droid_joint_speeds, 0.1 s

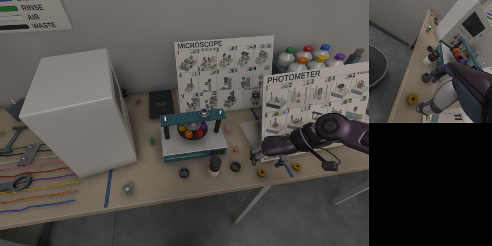R joints 95 94 -116 113 116 -49 -65, 342 -322 76, 0 0 -100, 40 92 0, 56, tips 12 5 104, 20 74 105, 5 74 105, -9 34 55, -18 33 50. Torso joints 645. Base. Head -12 48. Camera 127 -20 565, 66 -14 -74, -21 -98 0

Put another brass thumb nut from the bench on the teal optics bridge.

[-0.11, -0.03, -0.10, -0.10, 0.09, 0.15, -0.22, 0.30, 0.000, 0.000, 0.000, 0.000, 0.000, 0.000, 0.000, 0.000, 0.000, 0.000, 0.000, 0.000, 0.000, 0.000, 0.000, 0.000, 0.000, 0.000, 0.00, 0.00, 0.00]
